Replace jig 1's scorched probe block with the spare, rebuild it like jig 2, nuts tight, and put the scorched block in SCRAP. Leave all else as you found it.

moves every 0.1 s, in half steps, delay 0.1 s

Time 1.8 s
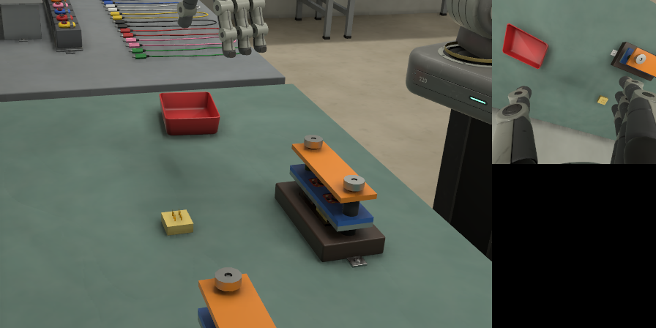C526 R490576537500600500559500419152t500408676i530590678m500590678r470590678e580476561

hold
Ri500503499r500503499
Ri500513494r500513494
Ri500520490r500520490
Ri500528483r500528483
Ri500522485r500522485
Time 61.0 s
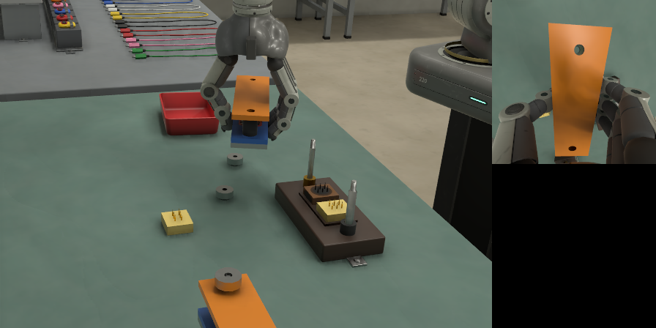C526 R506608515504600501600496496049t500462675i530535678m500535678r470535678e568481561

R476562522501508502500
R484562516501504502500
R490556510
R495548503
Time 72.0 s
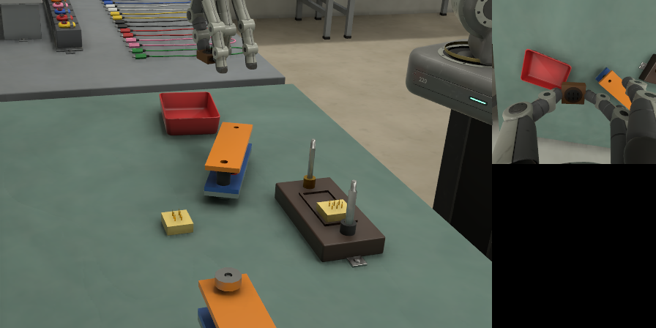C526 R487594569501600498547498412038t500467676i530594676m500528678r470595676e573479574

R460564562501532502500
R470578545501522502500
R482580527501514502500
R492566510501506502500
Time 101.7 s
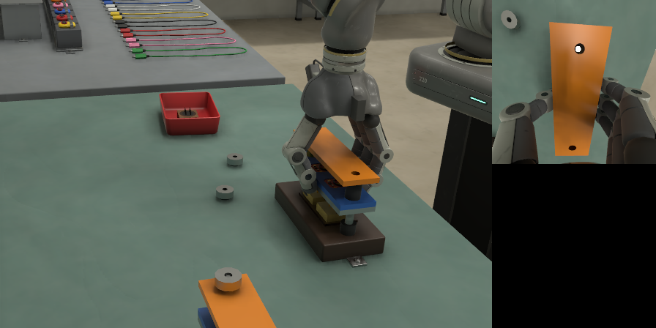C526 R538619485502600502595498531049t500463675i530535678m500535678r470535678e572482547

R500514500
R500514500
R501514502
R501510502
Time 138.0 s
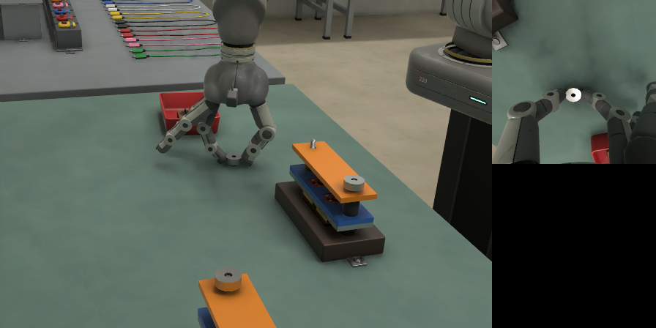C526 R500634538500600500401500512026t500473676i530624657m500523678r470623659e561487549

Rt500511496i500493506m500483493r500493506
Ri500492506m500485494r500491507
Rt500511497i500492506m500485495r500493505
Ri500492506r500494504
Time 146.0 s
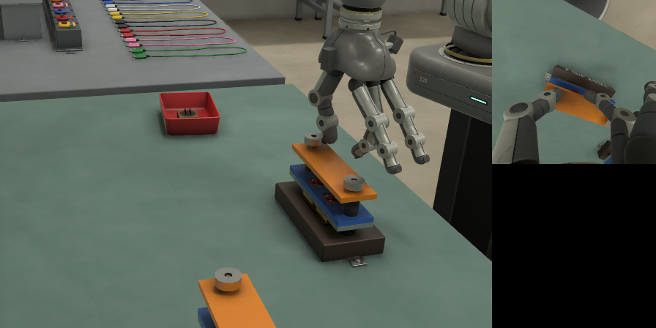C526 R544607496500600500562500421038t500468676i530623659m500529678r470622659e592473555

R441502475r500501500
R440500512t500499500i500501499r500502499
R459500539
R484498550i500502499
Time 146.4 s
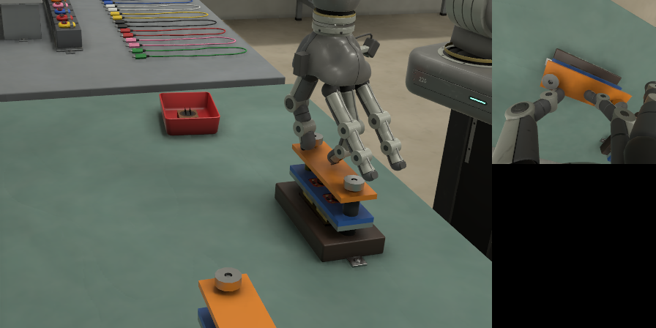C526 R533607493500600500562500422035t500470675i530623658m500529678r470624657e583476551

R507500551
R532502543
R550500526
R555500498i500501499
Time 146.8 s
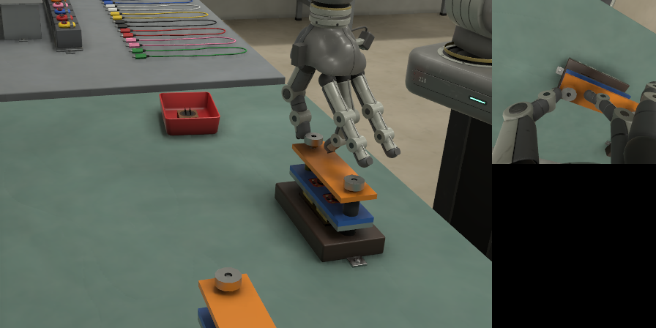C526 R535607503500600500562500422040t500465676i530623658m500529678r470624657e587474555

R552500473i500502498
R533500450t500506499
R505500431t500507499
R470500443t500506499
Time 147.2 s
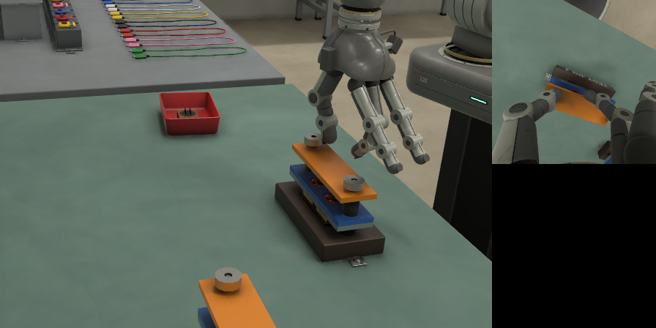C526 R544607497500600500562500421038t500467676i530623659m500529678r470624657e591473555

R444502476t500502500
R442500511t500499500
R459500539
R484500550i500503497r500500499
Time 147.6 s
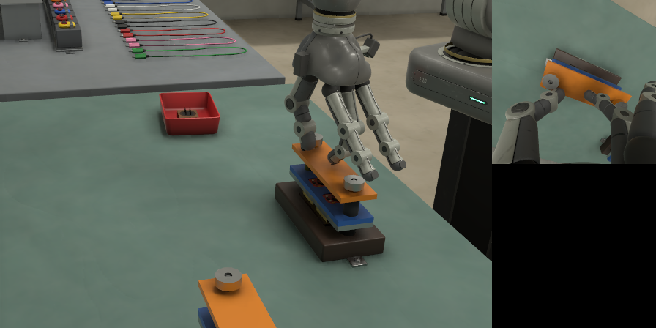C526 R533607493500600500562500422035t500471676i530623659m500529678r470624657e583476551

R508500550t500498501
R532502543t500498501r500501499
R549500525r500503497
R555500498t500502499r500503497
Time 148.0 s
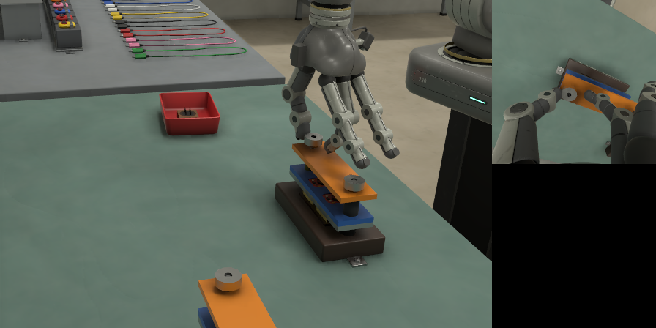C526 R535607503500600500562500422040t500466677i530622659m500529678r470621660e587474556

R554500472t500504499r500505496
R535500449t500506498r500503497
R506500432t500507498
R470500443t500506499r500504496
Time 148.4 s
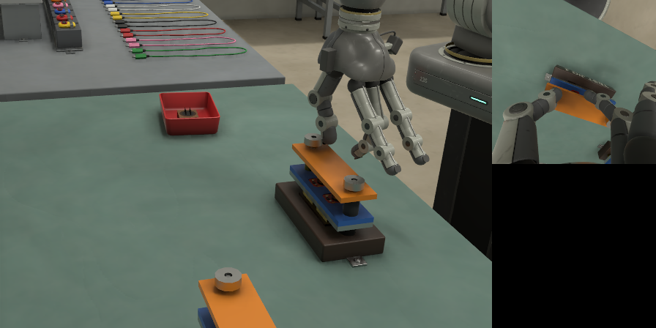C526 R544607497500600500562500421038t500467676i530622659m500529678r470621660e591473555

R443502474t500502500r500503497
R444500510t500499500
R459500539
R480500555r500503497
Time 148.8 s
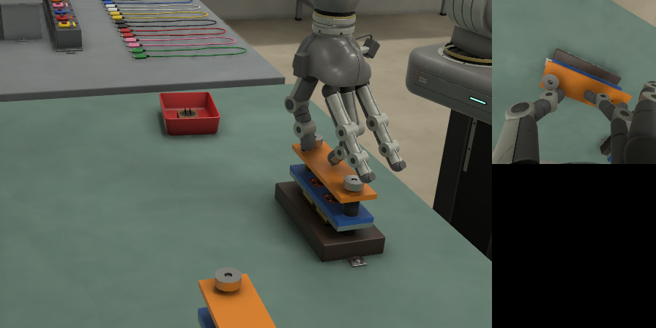C526 R533608493500600500562500422035t500471675i530622659m500529678r470619662e583476551

R499500562t500498501
R510500549t500498501r500503497
R508500521t500499501r500503497
Rr500503497
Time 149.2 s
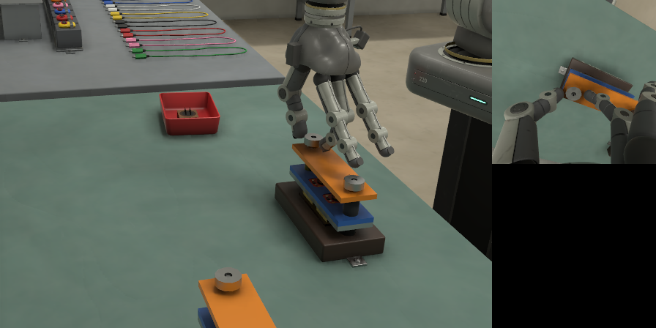C526 R532608504500600499562500422037t500468676i530622659m500529678r470618663e586474556

hold
Rt500501500
hold
Rr500506495
hold
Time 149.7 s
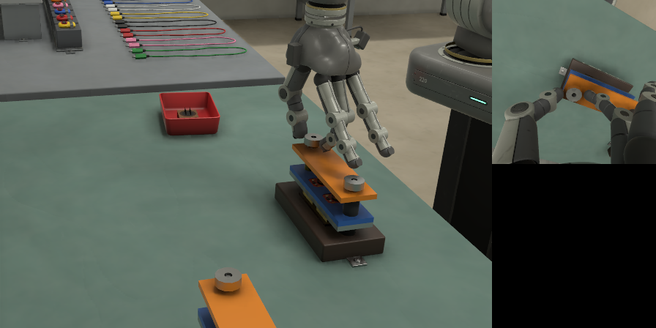C526 R532608504500600500562500422037t500468676i530622659m500529678r470616665e586474556

hold
R528500498r500505496
R553500492r500505496
R558498479r500505496
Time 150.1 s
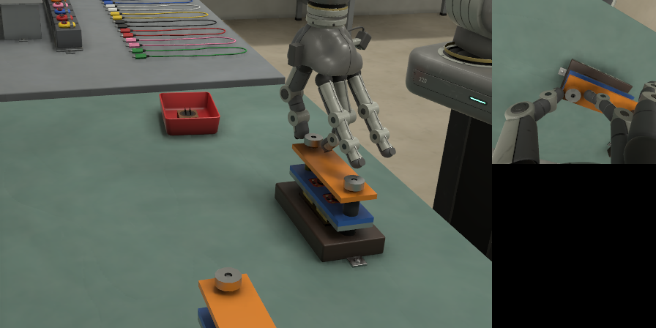C526 R534608504500600500562500422037t500469676i530622659m500529678r470619662e588474556

R549500461t500503499r500504496
R520500442t500505498
R490500434r500503497
R456500455t500503499
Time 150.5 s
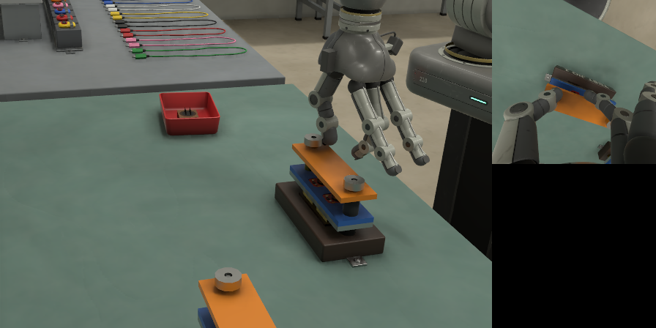C526 R544608497500600500562500421038t500468676i530622659m500529678r470622660e590473554

R437500490t500501500r500503497
R446498523t500500501r500504496
R466500546t500499501
R494500551r500503497
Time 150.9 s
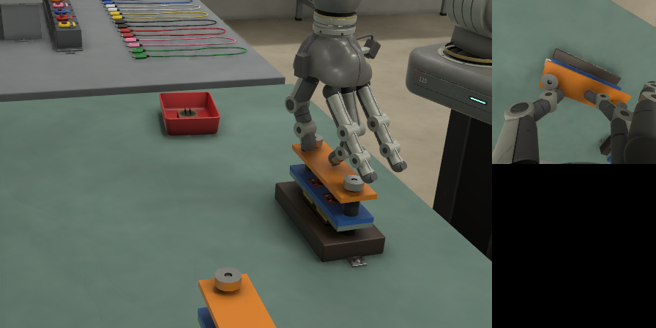C526 R533608493500600500562500422036t500470675i530622659m500529678r470621660e583476551

R517500549
R541502537t500499500
R552500515r500503497
R557500487
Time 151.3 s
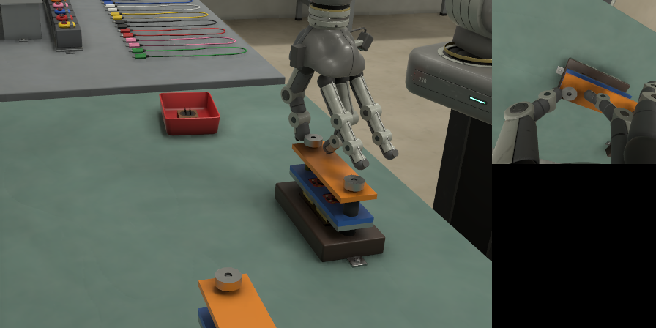C526 R534608503500600500562500422040t500466677i530622659m500529678r470620661e587474556

R551500465t500505499r500503497
R522500441t500507498r500503497
R492500432t500507498
R458502454r500503497
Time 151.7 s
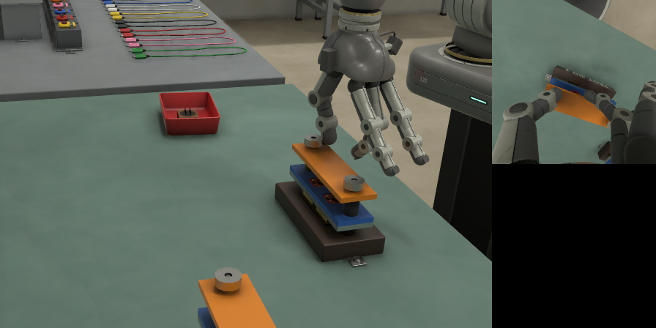C526 R544608497500600500562500421038t500467676i530622659m500529678r470619662e590473554

R439502489t500501500r500503497
R447500522t500499501r500503497
R468498544t500498501
R495498552r500505496
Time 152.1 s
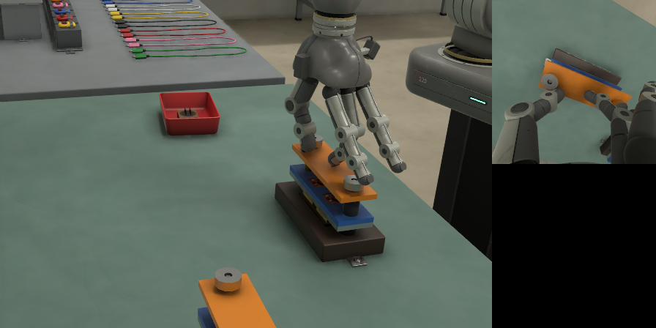C526 R533608493500600500562500422035t500470675i530622659m500529678r470616664e582476551

R517500549r500506495
R541502535t500499500
R554500514r500505496
R555500488t500503499r500505496
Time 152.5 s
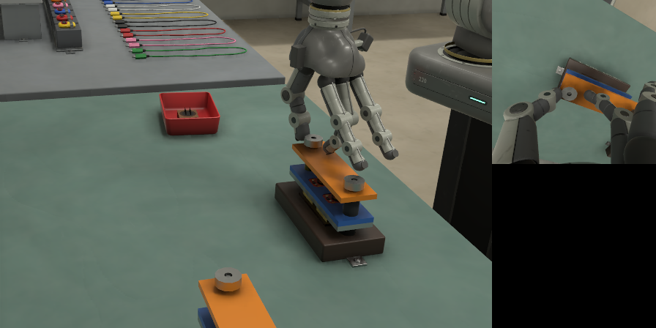C526 R534608503500600500562500422040t500466677i530622659m500529678r470618663e587474556

R548500464t500505499r500505496
R522500441t500507499r500503497
R494500431t500507499
R458500454t500505499
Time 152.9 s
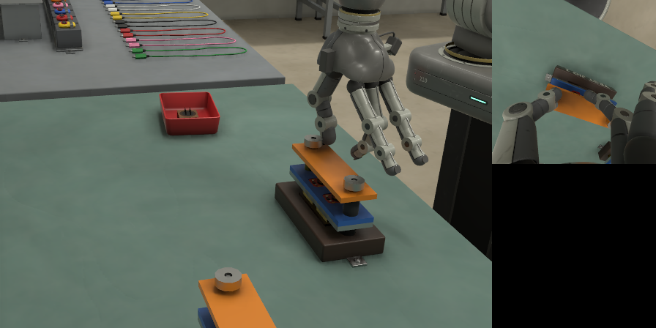C526 R544608497500600500562500421039t500467676i530622659m500529678r470623659e590473554

R439502489t500501500r500501499
R447500522t500499500
R466500546
R490500558t500498500
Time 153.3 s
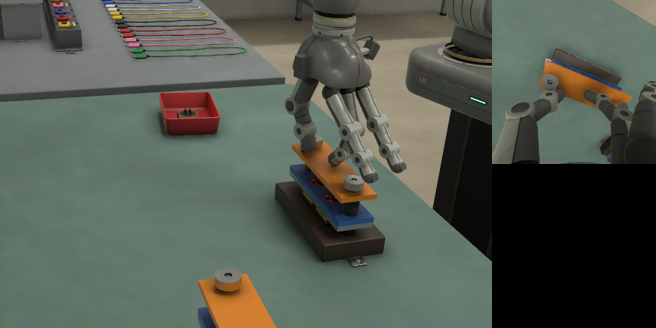C526 R533608493500600500562500422035t500471676i530622659m500529678r470624657e582476552

R503500561t500497501
R510500539
hold
hold
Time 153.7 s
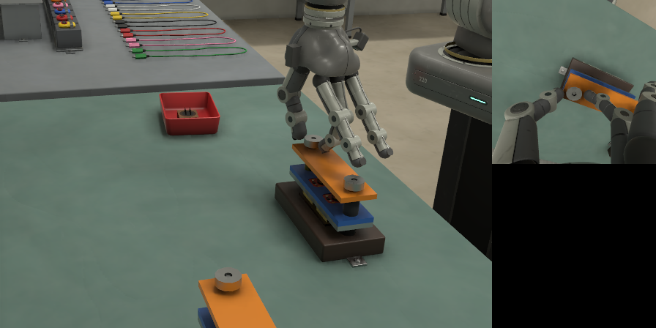C526 R532608504500600499562500422037t500469676i530622659m500529678r470624657e586474556

R500500500
Rt500501500
hold
hold
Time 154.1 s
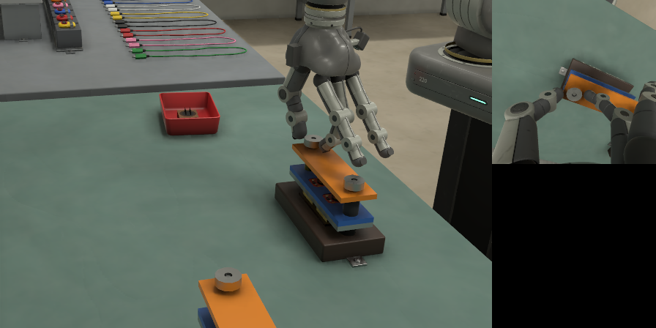C526 R532608504500600500562500422037t500469676i530622659m500529678r470624657e586474556

Rt500506500i500502498m500496501
hold
R500500500500502500500t500506499m500496500
R500500500500504500500t500506500m500494500
R500500500500504500500t500506500m500494500
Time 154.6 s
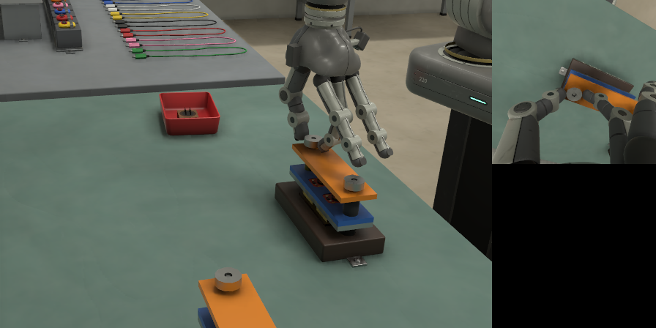C526 R532608504500600500562500421029t500474676i530621660m500526678r470624657e586474556

R500500500500506500500t500501500
R500500500500514500500t500511495i500502499m500483493r500497502
R500502500500528500500t500523490i500498501m500465483r500493506
R500502500500556500500t500533483i500494505m500454472r500492506
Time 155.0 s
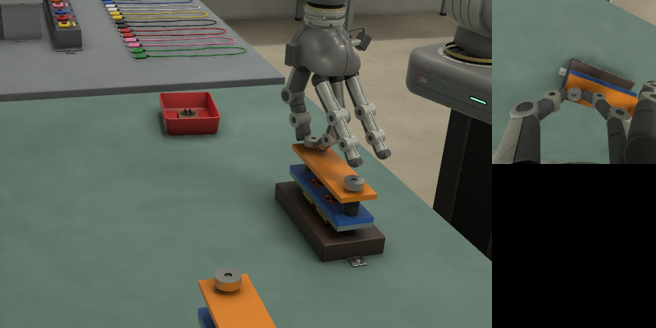C526 R532608504500600500556500417023t500476676i530622660m500522679r470624658e586474556

R500500500500582500500t500531484i500492506m500455473r500492506
R500500500500592500500t500532484i500492506m500454473r500492506
R500498500500596500500i500492506r500492505
R502498499500596500500i500492505r500492505
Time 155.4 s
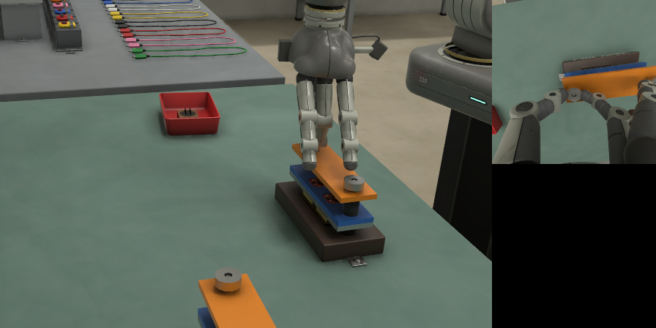C526 R532608505500600500503500400020t500477675i530614666m500521677r470614665e587474555

R500498497500596500500i500492505r500492505
R499498498500596500500i500494504r500492505
R499498498500596500500i500493504r500492504
R500498497500594500500r500491504
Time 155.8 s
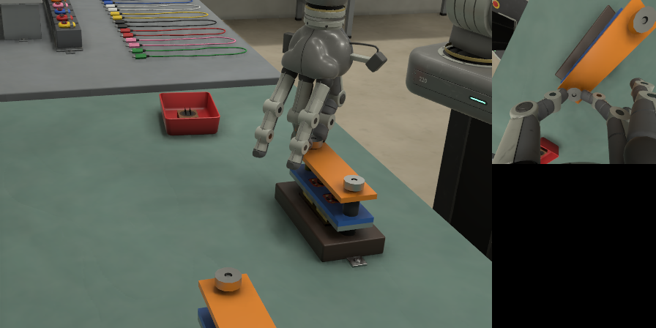C526 R532608505500600500434500425020t500477675i530605671m500521677r470605671e588474553

R499498498500594500500i500497501r500493504
R498498497500596500500i500498501
R498498497500592500500i500497501
R498498497500576500500
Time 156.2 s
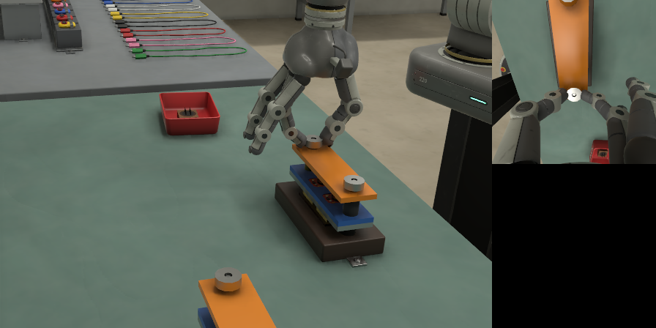C526 R532609505500600500401500489020t500477675i530600674m500521677r470596676e590474551

R498498497500558500500
R496498498500550500500i500497501r500499500
R496498498500548500500
R496498498500548500500
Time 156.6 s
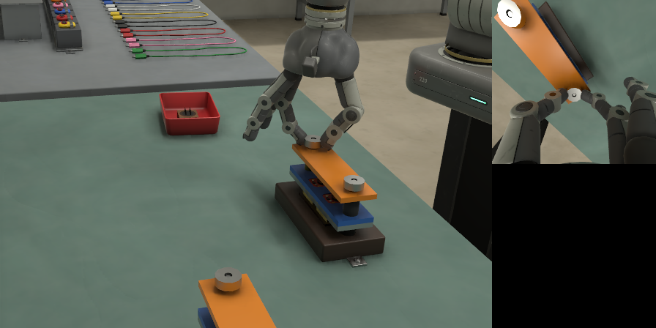C526 R532609505500600500408500538020t500477675i530597675m500521677r470595676e590474550

R496498498500548500500
R496498498500550500500
R496498498500550503500
R496498498500548503500
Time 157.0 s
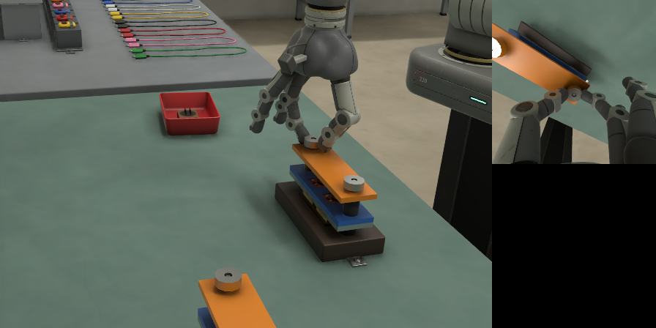C526 R532609505501600500429500570020t500478675i530595676m500521677r470594676e591474549

R496498498500548500500
R496498498499550498500
R496498498500550500500
R496498501500550500500
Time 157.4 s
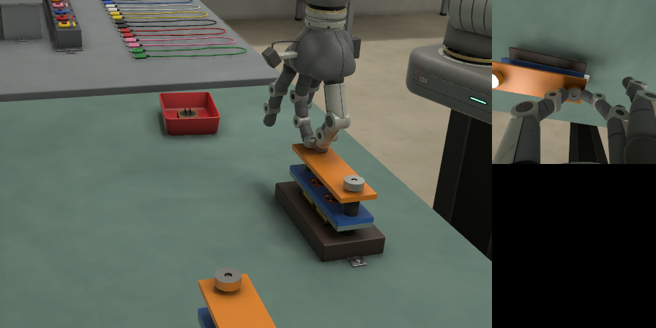C526 R532609504500600500460500592020t500478675i530595676m500521677r470594676e592474548

R496498501498550501500
R496498501498550501500
R496498501500548500500
R496498501500536500500
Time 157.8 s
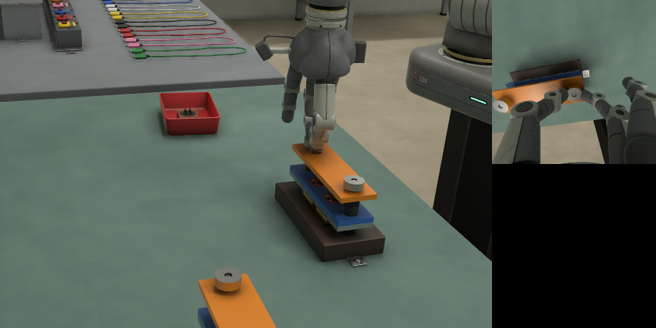C526 R532609504500600500497500600021t500477675i530595676m500521677r470594676e593474548

R496498501500524500500
R496498501500518500500
R500500500500496500500
hold
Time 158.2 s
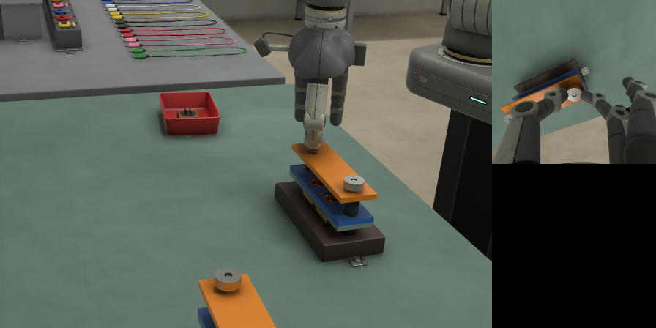C526 R532609504501600500517500598021t500478675i530595676m500521677r470594676e593474547

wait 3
Rt500523491m500466484
Rt500507498m500489497
Rt500499500m500501500
Rt500498500m500502500
Rt500497500m500502500
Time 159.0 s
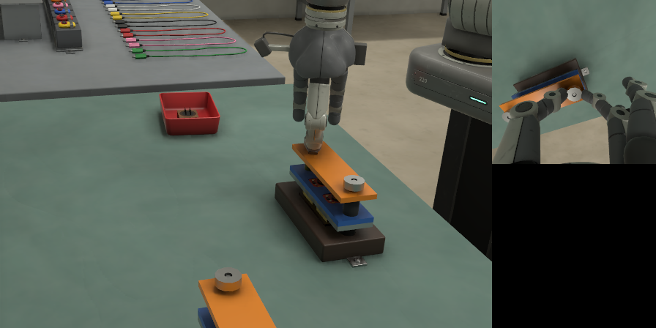C526 R532608504500600500512500599025t500475676i530595676m500524678r470594676e593474547

Rt500496500i500502499m500503500r500502499
Rt500486500i500515492m500513500r500515492
Rt500483500i500517491m500516500r500517491
Rt500486500i500516490r500517490
Ri500515489r500515489
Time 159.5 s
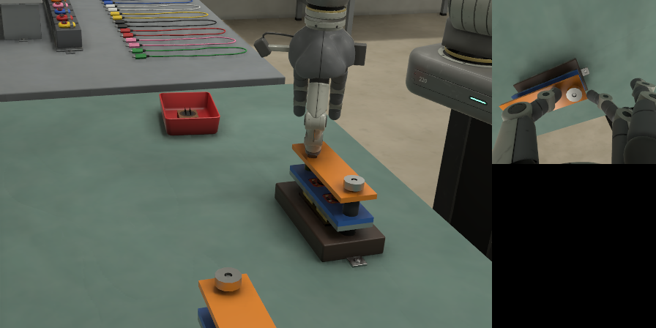C526 R532609504501600500513500599051t500462676i530609669m500537678r470608669e593474547

Ri500513490m500502500r500513490
Rr500510492
R500496500i500505496
R500484500r500503498
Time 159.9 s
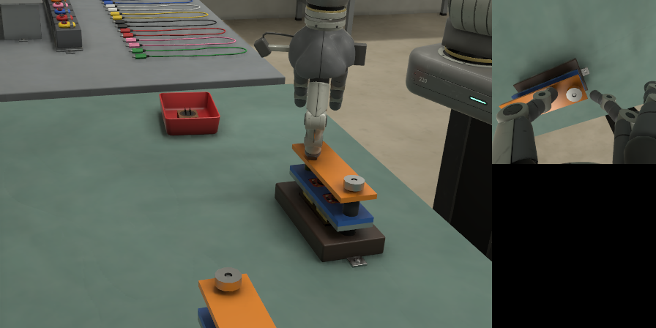C526 R532609504501600500513500599060t500457676i530623659m500540678r470623659e593474547

R500468500
R500444500i500501499
R500424500
R500410500
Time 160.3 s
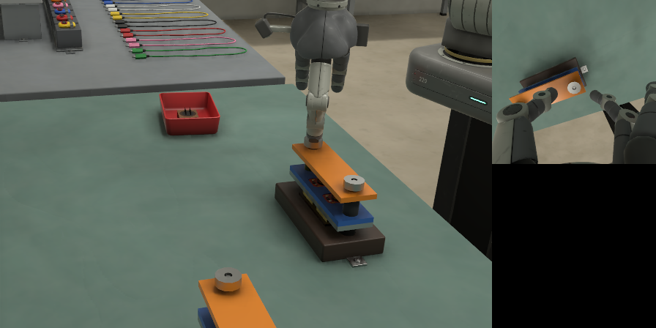C526 R532599504500600500513500599060t500457676i530624657m500540678r470625657e596473551

R500406500
R500422500
R500446500
R499474498
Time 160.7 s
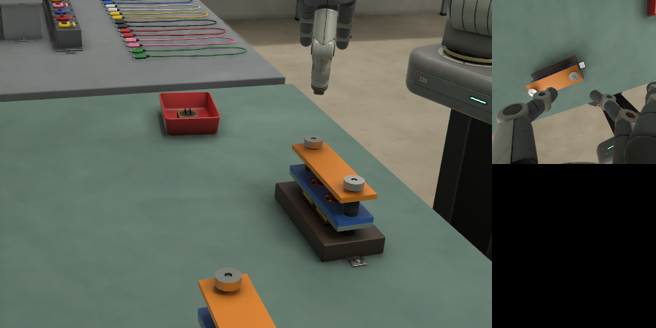C526 R532581504500600500513500599060t500457676i530624657m500540678r470625657e603470559

hold
R500500500
hold
hold
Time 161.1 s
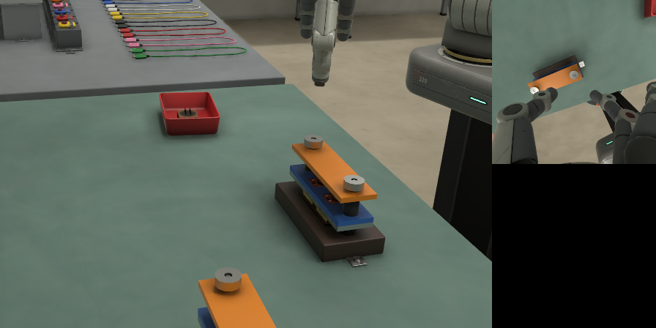C526 R533579504501600500513500599060t500457676i530624657m500540678r470625657e604470560

hold
hold
hold
hold
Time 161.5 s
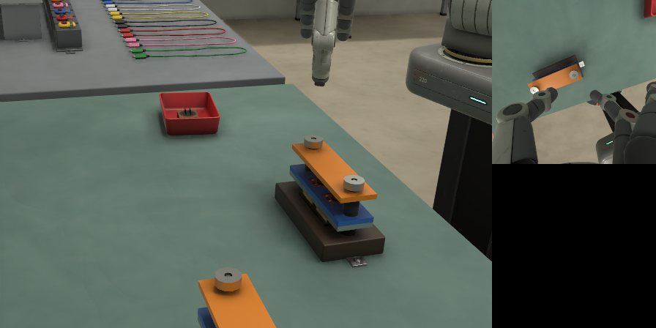C526 R533579504501600500513500599060t500457676i530624657m500540678r470625657e604470560

hold
hold
hold
hold
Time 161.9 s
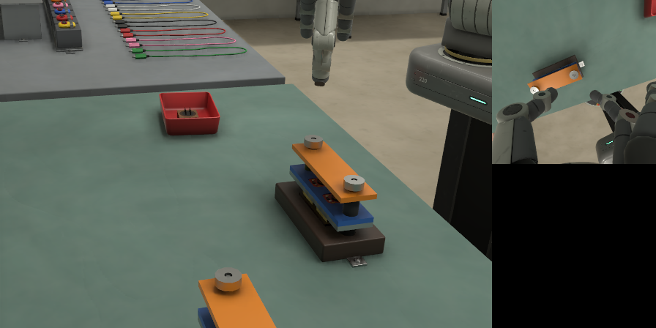C526 R533579504501600500513500599060t500457676i530624657m500540678r470625657e604470560

done
